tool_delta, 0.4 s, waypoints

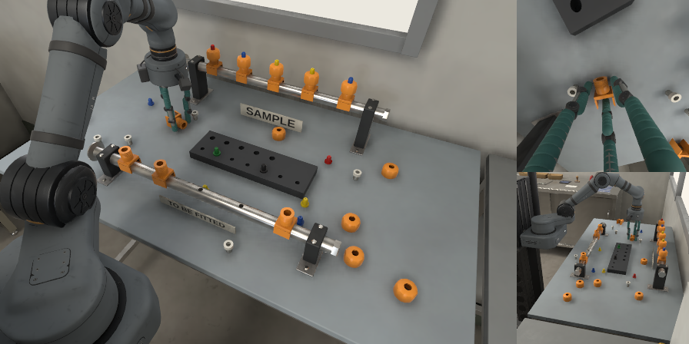R -231 577 779, -1 100 0, -15 0 -99, 44. Base. Camera 600, 0 71 70, 100 -1 0

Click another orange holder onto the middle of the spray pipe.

R501500472500500500500
